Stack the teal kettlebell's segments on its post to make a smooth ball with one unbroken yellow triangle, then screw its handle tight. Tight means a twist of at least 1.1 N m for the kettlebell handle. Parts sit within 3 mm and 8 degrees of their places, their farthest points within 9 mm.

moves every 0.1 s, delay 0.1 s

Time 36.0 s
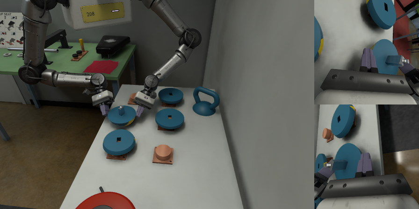C536 R435653436526559424410542502000e343612471 L474653433464559427410457509000e543587516

R494501500 L505501500
R491500500 L507500499
R492499500 L506499499
hold
hold
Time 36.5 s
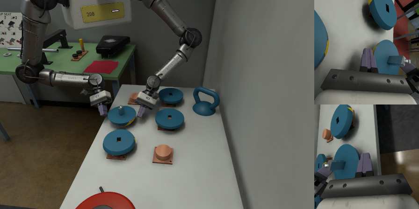C536 R432653436527559424410543502000e340610471 L477653433463558428411456510000e544586517

hold
R500493500 L501493500
R500483500 L501483501
R503468501500499500500 L503468503500499500500
R508458502500496500500 L508459508500496500500
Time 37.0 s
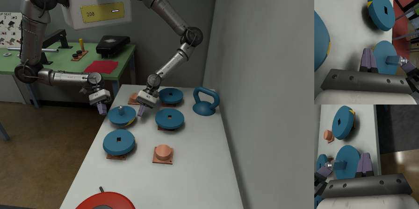C536 R432650436527559424410543502000e339610471 L477650433463558427411456510000e545584517

R518459504500491500500 L518460518500491501500
R527468506500486500500 L528470529500486502500
R535482509500483499500 L534483536501482502500
R538493510501481499500 L536493539501481502500
R540498509501481499500 L535499540500480502500
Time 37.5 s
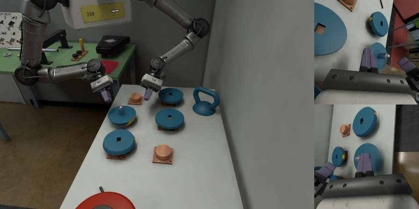C536 R443633438540559430411544486000e343611466 L487633444477558422411454492000e555576531

R541499509501481499500 L535501540500480502500
R543500511501480499500 L534501540500480501500
R543500511501480499500 L533501540500480501500
R544500511501481499500 L531501539499480501500e499490538
R545500512501481499500 L530500539500480501500
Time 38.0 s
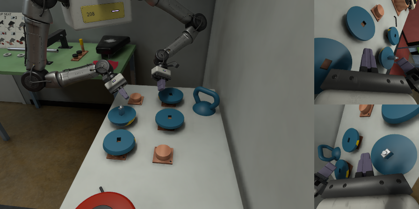C536 R465632444563559449422545457000e355613455 L505633465504558419421452462000e556575558

R546500512501480499500 L529499538500480501500
R547501512502480499500 L528500538500480501500
R547501513502481499500 L526501537500480500500
R548502515502481499500 L526502537500480500500
R548507515502481499500 L525507536499481500500
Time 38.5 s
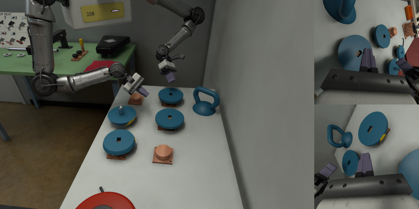C536 R489633450577559475442548434000e374612442 L520633485531558425441451437000e555569574

R546514514502482499500 L523512532499482500500
R533520511501487500500 L516519523500487500500
R518522507501492500500 L509522513500492500500
R506517503501496500500 L502517505500496500500
R501509500 L499508502
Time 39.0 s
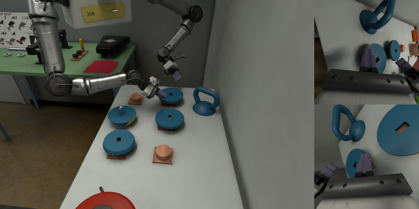C536 R509640457581558498462550422000e393608435 L530640499550558435459450424000e552568580

R501503500 L500502500
R501501501 L501501500
hold
hold
hold
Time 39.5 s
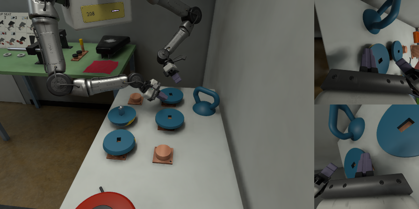C536 R509642457581558499463550422000e393608435 L530642500551558436460450423000e552570580

hold
R501505501 L499505498
R501512502 L498512496
R500520503 L498520496e497512491
R500524503 L498524498
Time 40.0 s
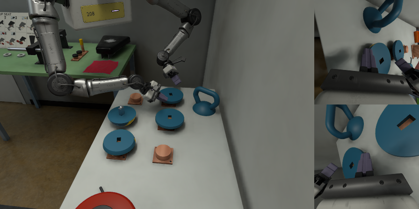C536 R510646457581558499463550422000e393609436 L530646499551558436460450423000e551572579

R502521504 L498520497
R503514506e503506513 L497514494
R504507509 L496507491
R504502509 L496502491
R504499507 L496500492
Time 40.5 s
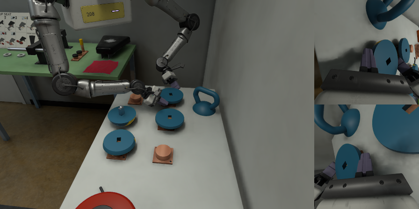C536 R511654460581558498463550422000e395612442 L528654496551558436460450423000e549578574

R505499509 L495499491
L495499490
hold
hold
R505493509 L495494490
R505486509 L495486490
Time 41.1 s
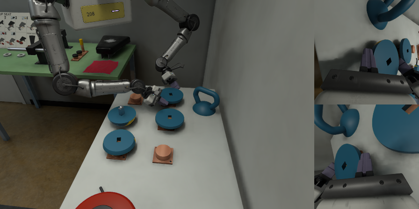C536 R511654460581559497462549421000e395612443 L528654496552558438461452422000e549579574

R506471509 L496472490
R507459510 L497460491
R506451509502499497500 L497453489497502501500
R501451506502500497500 L493452486497503501500
R489455500502503497500e489499496 L484457478497507501500
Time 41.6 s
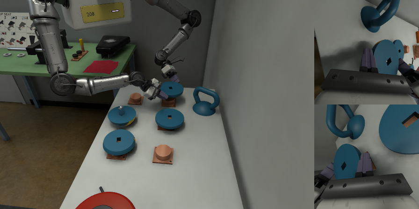C536 R510641460580560496461547421000e395610438 L528641496552559439461453421000e552573576

R476464494503507497500 L475465470496510502500
R464477489503510497500 L466478463496513502500e501513477
R459488485502511497500 L460488458497515502500
R457493483502512497500 L458494455497516502500
R457494483502512497500 L457495455496516502500
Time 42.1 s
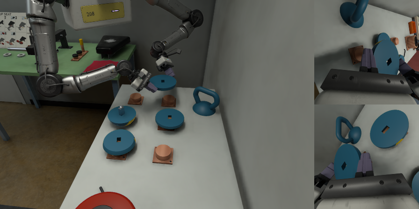C536 R491628450578560482448547429000e375610436 L515628483541560431448453428000e552577567

R457495484503512497500 L456495456496516502500
R457495484503512497500 L455495456497516502500
R457495483502513497500e456495513 L453495454497517502500e490521455
R457495483502513497500e457492514 L452495453496517502500e489518453
R458495483502513496500e458489512 L451494455496517503500
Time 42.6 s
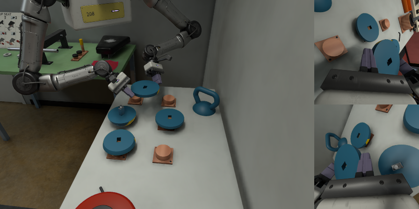C536 R468628439572560464433547442000e354608439 L498628465525560424434453442000e549586552

R458495483502512496500e460486509 L451494455497517503500
R459497483502512497500 L450496455497517503500
R464500484502511497500 L452499458497515503500
R479507490502507496500 L464505471497511503500
R494512498502503496500 L476511484497507503500
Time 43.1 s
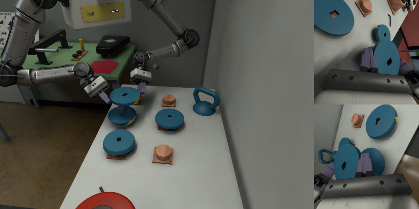C536 R442629428561559448421547460000e333599444 L478629445505560420421453460000e542592530

R506509504 L486509494
R510502505 L489502497
R509497503
R509496502
R509496503501499496500 L488495496
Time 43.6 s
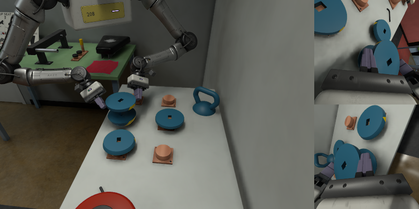C536 R438634426559559446420547464000e330598446 L475634442502560420420453463000e539594527

hold
hold
hold
R509497502501498496500 L487497496
R509500502501497496500 L487501497498502504500
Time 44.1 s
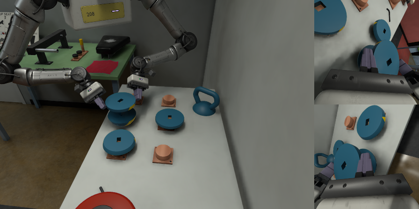C536 R438634426559559445420547464000e330598446 L475634442502559420420453463000e539594527

R509506502 L487507497
R509510503 L488510497
R509510503 L488510497498502503500
R510509504 L488509497
R509514503 L488514496
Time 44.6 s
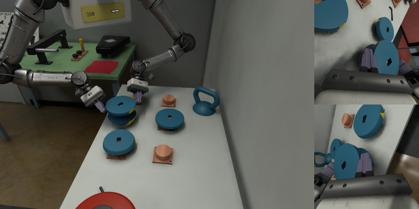C536 R438641426560559446420547463000e330599448 L475641442503559420420453462000e536597528

R509519503 L489519496
R510516504 L489517497
R509508503 L489509497
R506501501 L492500498
R503500500 L495498499
